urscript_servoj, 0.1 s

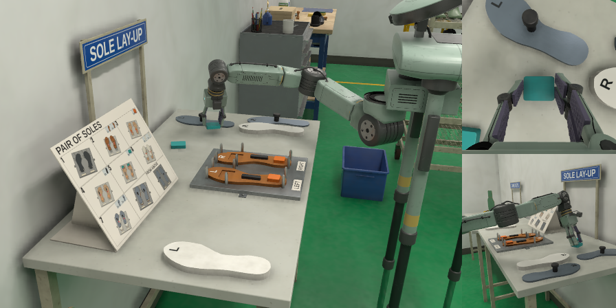R joints 50 101 -86 76 76 -95 -94, 860 -207 56, 19 -36 -92, -88 -47 0, 55. Torso joints 595. Base. Camera 353 1550 712, 22 -89 -40, -97 -24 1
servoj([0.8770, 1.7674, -1.5078, 1.3266, 1.3320, -1.6602, -1.6336])
rq_move(139)
set_torso([0.595])
set_base([0.000, 0.000, 0.0000])

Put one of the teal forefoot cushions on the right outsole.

servoj([0.8985, 1.8015, -1.4433, 1.3918, 1.3852, -1.7085, -1.6899])
rq_move(161)
set_base([0.000, 0.000, 0.0002])
